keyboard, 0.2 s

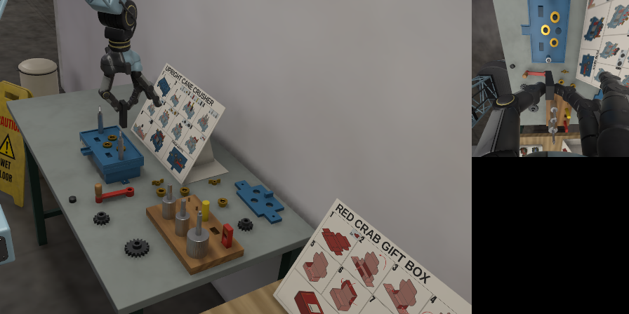R -275 682 1381, 4 100 2, 86 -4 52, 10, tips 0 -19 175, 30 98 175, 0 14 178, -30 100 175. Base. Camera 973, 5 52 85, 100 -10 0

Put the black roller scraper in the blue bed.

> a32 f17 w25 x10
